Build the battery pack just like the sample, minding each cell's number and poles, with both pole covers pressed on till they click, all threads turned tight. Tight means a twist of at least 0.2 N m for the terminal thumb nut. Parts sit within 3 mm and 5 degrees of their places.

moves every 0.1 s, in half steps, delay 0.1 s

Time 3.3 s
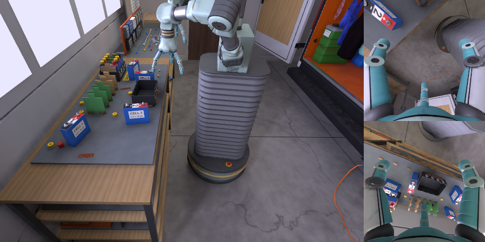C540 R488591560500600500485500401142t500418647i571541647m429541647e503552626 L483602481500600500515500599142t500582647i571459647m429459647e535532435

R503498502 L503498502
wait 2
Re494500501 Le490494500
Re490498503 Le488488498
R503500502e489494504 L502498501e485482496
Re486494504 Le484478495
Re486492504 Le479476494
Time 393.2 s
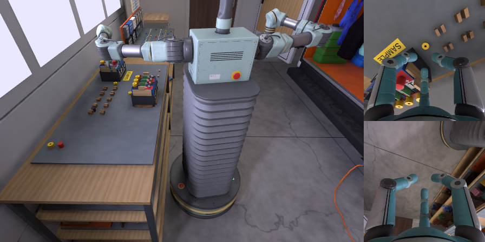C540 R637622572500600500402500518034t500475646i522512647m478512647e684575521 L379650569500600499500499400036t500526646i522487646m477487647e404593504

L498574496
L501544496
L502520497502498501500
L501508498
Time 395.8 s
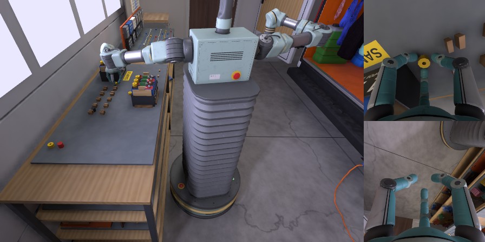C540 R637622572500600500402500518034t500475646i522512647m478512647e684575521 L378672569500600500511500401031t500523646i520488646m480488647e406602505

Lt500496500i496502500m504503500
Lt500496500i496502500m504503500
Lt500496500i496502500m504503500
Lt500499500i499501500m501501500
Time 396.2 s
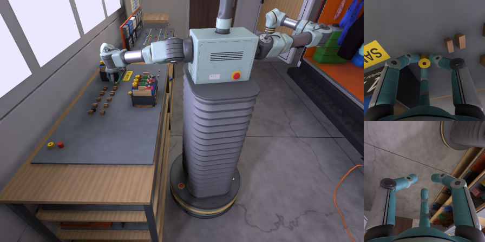C540 R637622572500600500402500518034t500475646i522512647m478512647e684574521 L378672569500600500511500401023t500520647i517490647m483490647e406602505

Lt500497498i495503497m505503497
Lt500494497i491505495m510505495
Lt500491496i489506494m512506494
hold
L501494498t500492497
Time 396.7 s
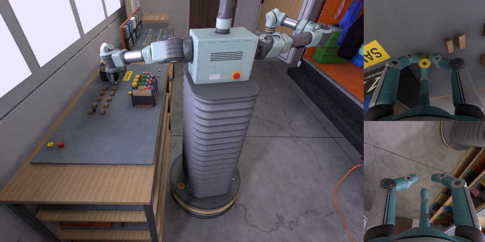C540 R637622572500600500402500518034t500475646i522512647m478512647e684575521 L378672569500600500511500401021t500519646i516491646m484491646e406602505

L501488498t500493497
L501478498
L504466495
L508450493
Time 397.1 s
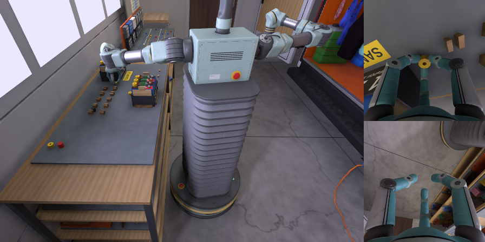C540 R637622572500600500402500518034t500475646i522512647m478512647e684575521 L378670569500600500511500401021t500518646i516491646m484491646e406601504

L524434486500506500500
L550416476500514500500
L578406460500524500500
L603406447500530500500
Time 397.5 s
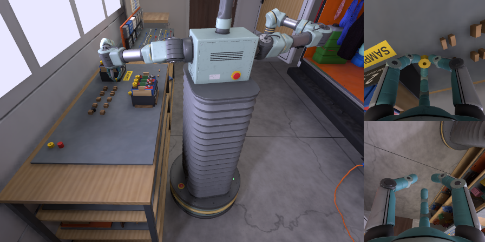C540 R637622572500600500402500518034t500475646i522512647m478512647e684575521 L382660567500600500507500400021t500518646i516491646m484491646e403595498

L619410436500534500500
L629414434501538498500
L632414433500538497500
L632416433500538497500
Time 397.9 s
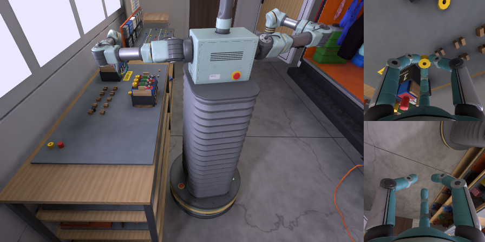C540 R637622572500600500402500518034t500475646i522512647m478512647e684574521 L400646558499600501489501401021t500518646i516491646m484491646e400588486

L629420434498538499500
L623426434498538499500
L606444444498532499500
L583472456498526499500i490504496m510507495
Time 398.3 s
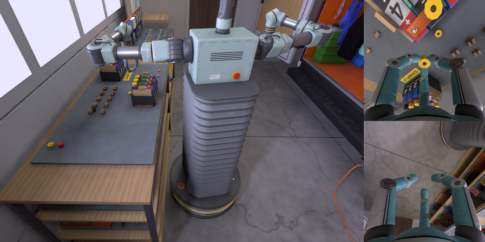C540 R637622572500600500402500518034t500475646i522512647m478512647e684574521 L420634548499600501469500405021t500518646i516491646m484491646e399584481

L555494472
L531508484
L513510493
L504508495
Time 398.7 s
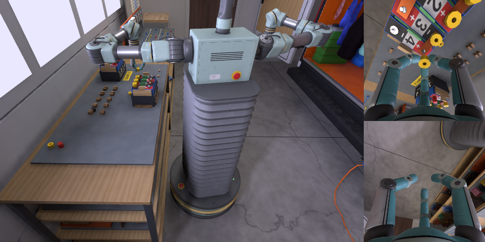C540 R637622572500600500402500518034t500475646i522512647m478512647e684574521 L429633543500600500460500408021t500518646i515491646m483491646e399584481

L500504497
hold
hold
L501498498500502500500
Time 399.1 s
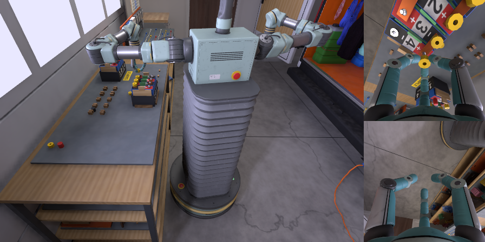C540 R637622572500600500402500518034t500475646i522512647m478512647e684574521 L429634543500600500460500408021t500518646i515491646m483491646e399584480

hold
hold
L501506498
L504514498
L502518497m511506494
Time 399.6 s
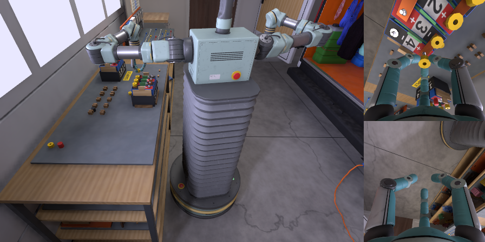C540 R637622572500600500402500518034t500475646i522512647m478512647e684574521 L429634543500600500459500409021t500518646i515491646m483491646e399584481

L502516497
L501512498
L500512497
L500512497
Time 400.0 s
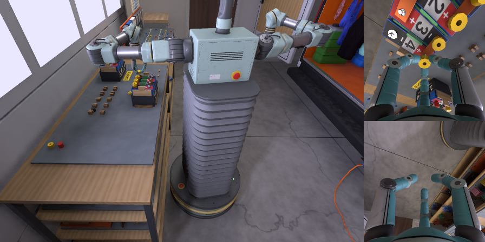C540 R637622572500600500402500518034t500475646i522512647m478512647e684574521 L430637543500600500459500409021t500518646i515491646m484491646e399585480

L500510497
hold
hold
hold
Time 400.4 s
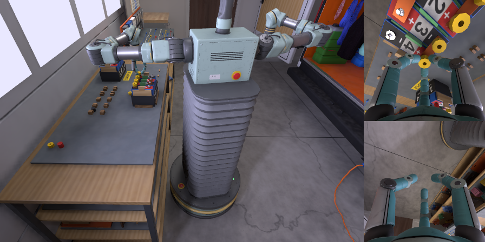C540 R637622572500600500402500518034t500475646i522512647m478512647e684574521 L430639543500600500460500409021t500519646i515491646m484491646e399585480

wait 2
L501498498500532500500
L501500498500566500500
L501500498500606500500
L500498497501630498500i491505496m511505495
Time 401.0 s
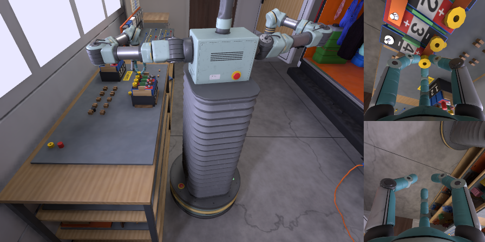C540 R637622572500600500402500518034t500475646i522512647m478512647e684574521 L430639543500600500430500428021t500519646i515491646m483492646e399585480

L500498497501644498500
L500498497500650500500
L500500497502652501500
L500500497502654501500
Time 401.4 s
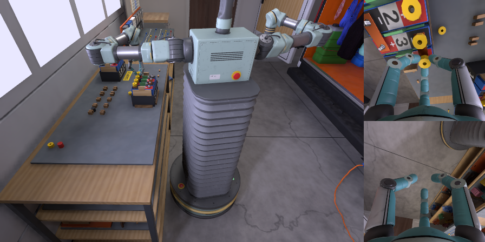C540 R637622572500600500402500518034t500475646i522512647m478512647e684574521 L430639543500600500400500491021t500519646i515491646m483491646e399584480

L500500497500654500500
L501498498500654500500
L500498500500654500500
L500498500500654500500
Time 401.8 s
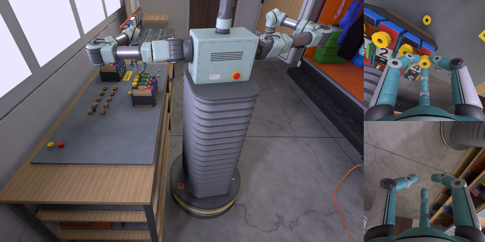C540 R637622572500600500402500518034t500475646i522512647m478512647e684574521 L429639543500600500426500567021t500519646i515491646m484491646e399584480

L500500500500654500500e499492504
L501500498500654500500
L501498498500654500500
L501500498500654500500
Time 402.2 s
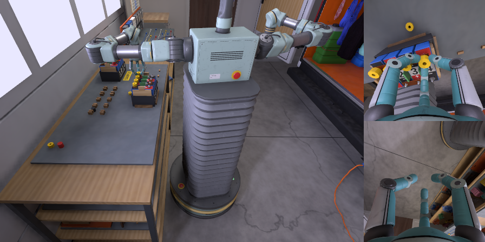C540 R637622572500600500402500518034t500475646i522512647m478512647e684574521 L429639543500600500511500599021t500519646i515491646m484491646e399583480

L501498498500654500500
L501498498500654500500
L501498498500654500500
L501500498500654500500
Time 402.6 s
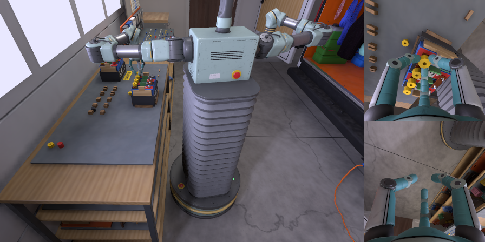C540 R637622572500600500402500518034t500475646i522512647m478512647e684574521 L429639543500600499574500567021t500519646i515491646m484491646e399583480

L501500498500654500500
L501500498500654500500i491506495m511505495
L501498498500654500500
L501498498500654500500
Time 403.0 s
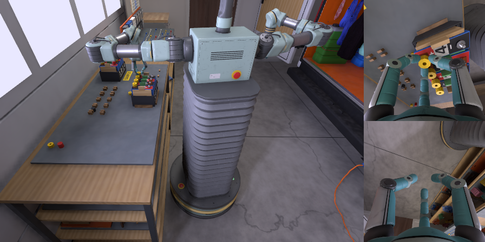C540 R637622572500600500402500518034t500475646i522512647m478512647e684574521 L430639543499600500599500490021t500519646i515491646m484491646e399582480

L501498498500654500500
L501498498500652500500
L501498498500640500500
L501498498500620500500
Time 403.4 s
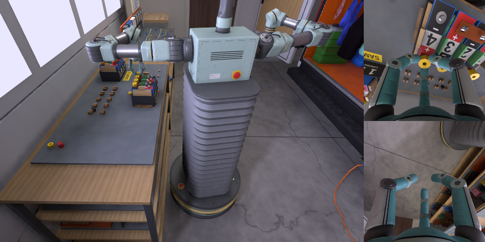C540 R637622572500600500402500518034t500475646i522512647m478512647e684574521 L430639543500600500561500420021t500519646i515491646m483491646e399582480

L501498498500582500500
L501498498500546500500
hold
hold
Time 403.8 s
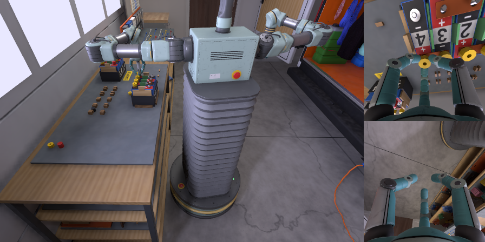C540 R637622572500600500402500518034t500475646i522512647m478512647e684574521 L430639543500600500529500404021t500519646i515491646m483491646e399582480

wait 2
Lt500496499i496503498m506502498
Lt500499500i499500500m501500500
Lt500501500i501499500m499499500
hold
L500494497500498500500
L500484497500494500500
L498480496500474500500
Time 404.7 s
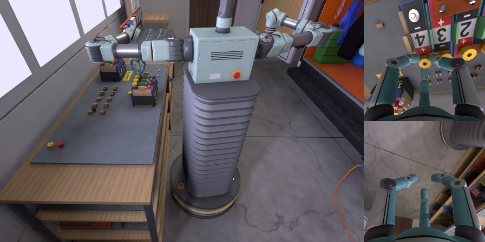C540 R637622572500600500402500518034t500475646i522512647m478512647e684574521 L430639543500600500529500404025t500520646i517490646m482490647e399582480

L500482497500442500500
L500490497500406500500
L498494499501374498500
L498498499501356498500i501500500
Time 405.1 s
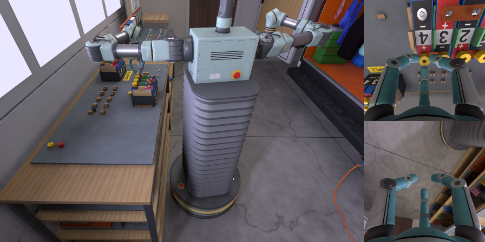C540 R637622572500600500402500518034t500475646i522512647m478512647e684574521 L430637543500600500558500418024t500520646i517490646m482490646e399582480

L500498497500346500500t500501500i502499500
L500498497500342500500m500499500
L501498498500340500500
L501498498500338500500
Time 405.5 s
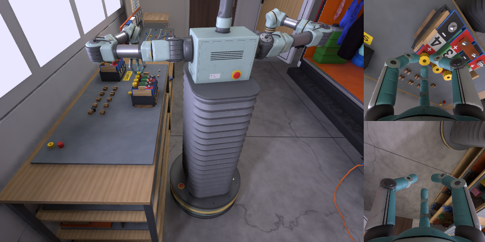C540 R637622572500600500402500518034t500475646i522512647m478512647e684574521 L430637543500600500599500487026t500521646i518490646m482490646e399582480

L501498498500338500500m499500500
L500498497500338500500
L500498497500340500500
L500498497500340500500
